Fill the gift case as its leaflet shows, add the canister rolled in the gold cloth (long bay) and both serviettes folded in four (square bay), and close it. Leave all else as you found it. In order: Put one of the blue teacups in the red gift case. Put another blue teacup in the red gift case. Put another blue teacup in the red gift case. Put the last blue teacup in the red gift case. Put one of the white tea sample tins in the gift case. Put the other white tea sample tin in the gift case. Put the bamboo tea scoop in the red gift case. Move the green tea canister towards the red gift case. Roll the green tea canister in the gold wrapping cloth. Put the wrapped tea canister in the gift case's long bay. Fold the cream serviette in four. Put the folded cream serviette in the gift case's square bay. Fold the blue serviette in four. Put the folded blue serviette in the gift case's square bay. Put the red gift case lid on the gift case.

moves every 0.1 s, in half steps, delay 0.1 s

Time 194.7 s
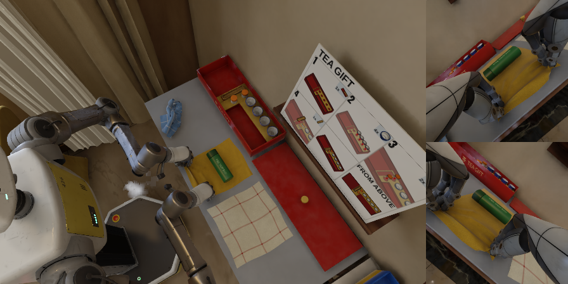C566 R473784310500600500581500558000t518546636i523558637m506555637r489552631e484732212 L452784346500600500408500461000t517459634i525444636m507446636r489449631e364747395

Rt503527489 Lt501493500
Rt503527489 L498500499t501492499
Rt503527489 Lt501491497i499504499m499505498
Rt503527489 Lt502482493i497508496m499507496
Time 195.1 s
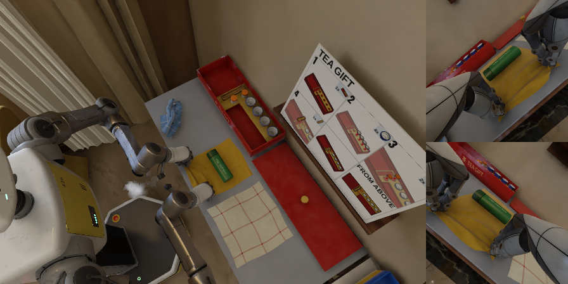C566 R473784310500600500581500558000t518546636i523558637m506555637r489552631e484732212 L452784346500600500408500461000t517457636i525448635m507446637r489449631e364747395

Rt503527489 Lt503475490i496512495m499509495
Rt503527489 Lt503474489m500509495
Rt503527489 L498500499t503474490i497512495
Rt503527489 Lt503474490m499508496
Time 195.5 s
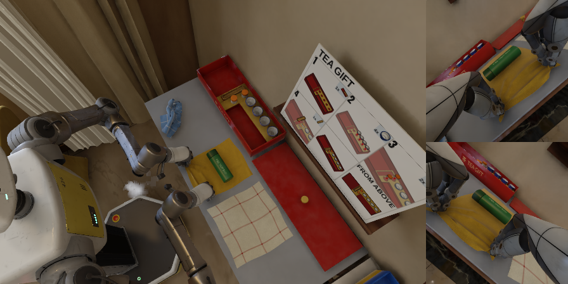C566 R473784310500600500581500558000t518546636i523558637m506555637r489552631e484732212 L452784346500600500408500461000t517456635i524448635m507447636r489449631e364747395

Rt503527489 L498500499t503475490
Rt503527489 Lt503474490
Rt503527489 Lt503475490
Rt503527489 L500502500t503475489
Rt503527489 Lt503475489
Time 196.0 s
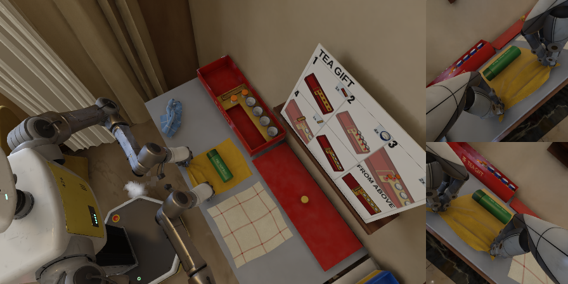C566 R473784310500600500581500558000t518546636i523558637m506555637r489552631e484732212 L452784346500600500408500461000t517456635i524448635m506449636r489449631e364747395

Rt503527489 L498500499t503475489
Rt503527489 Lt503475489
Rt503527489 Lt503475490
Rt503527489 Lt503475490
Rt503527489 Lt503475490
Rt503527489 Lt503475490
Rt503527489 Lt503475490
Rt503527489 Lt503475490
Rt503527489 Lt503475490
Rt503527489 Lt503475490
Rt503527489 Lt503475490
R500496500t503527489 Lt503475489
R502490501t503527489 L500494500t503475489
R502484501t503527489 L502484501t503475490
R503476502t503527489 L505474503501500498500t503475490
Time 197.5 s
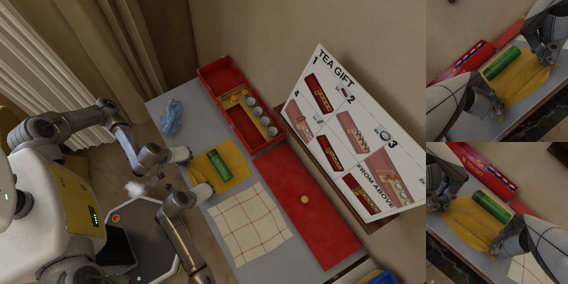C566 R474783311500600500581500558000t518546636i523558637m506555637r489552631e484732213 L452784346500600500408500461000t517455635i524448635m506451635r489449631e364747395

R507468504t503527489 L508468502t503476490
R510466506t503527489 L510466503t503476490
R512470507500502500500t503527489 L513468505t503476490
R517472510t503527489 L517470507499498502500t503476490
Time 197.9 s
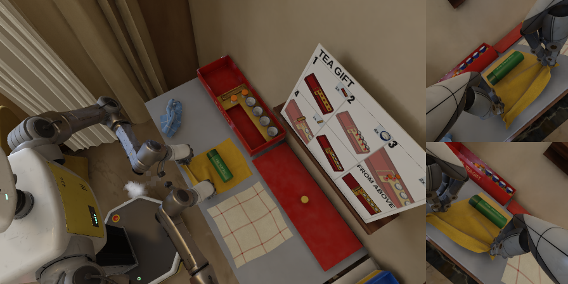C566 R475777312500600500581500558000t518546636i523558637m506555637r489552631e486729213 L454778347500600500408500461000t518455635i524447635m506453634r489449631e367746396

R521474512499500502500t503527489e518476512 L520472509t500499500i501498500m501493502r500496500
R521476512t503527489e519472511 L521474512499500502500
R521476512498500503500t503527489 L523476513498500503500
R523476513t503527489 L523476513m500496501
